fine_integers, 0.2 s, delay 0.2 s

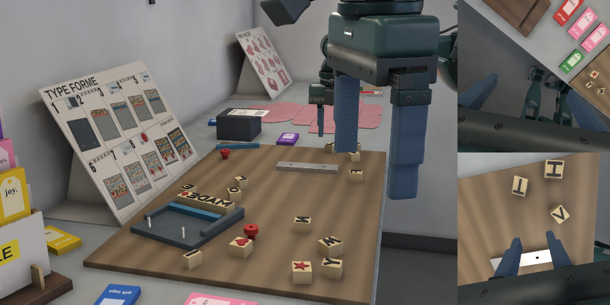R 260 -550 89, 0 -1 -100, -98 22 -1, 40. L 353 270 289, 0 0 -100, 18 -98 0, 110. Base. Camera 454 699 430, 5 -95 -30, -100 -4 -3
25967,-54967,8850,19593,-24555,107,3973,35279,26967,28857,31244,2817,-1,11000,0,0,0

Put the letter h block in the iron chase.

19296,-62253,8340,16173,-26893,-12,3973,35295,26983,28872,31252,2817,5,11000,-8,-6,0
